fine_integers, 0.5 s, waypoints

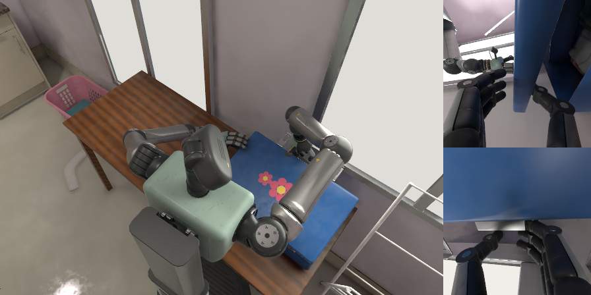R 642 -138 202, 21 -21 -96, 20 97 -17, 25, tips 0 -34 145, 23 7 145, 0 9 147, -23 4 144. L 548 124 183, 21 -97 10, 28 -4 -96, 36, tips 0 27 144, 23 -27 147, 0 -27 146, -23 -27 146. Base. Camera -304 -334 1452, 49 34 -80, 57 -82 0
64209,-13799,20221,2625,28860,-2786,2548,0,-3401,14508,2303,709,14550,0,916,14670,-2303,431,14443,54753,12351,18259,540,19022,-20404,3614,0,2679,14433,2303,-2725,14653,0,-2705,14631,-2303,-2719,14642,0,0,0

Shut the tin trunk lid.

64165,-13752,20458,2640,28797,-2734,2581,0,-3405,14429,2303,-9,14288,0,927,14666,-2303,456,14472,54704,12530,17929,535,19075,-20354,5886,0,3936,14456,2303,-3675,14650,0,-3710,14631,-2303,-3676,14640,-1,8,0
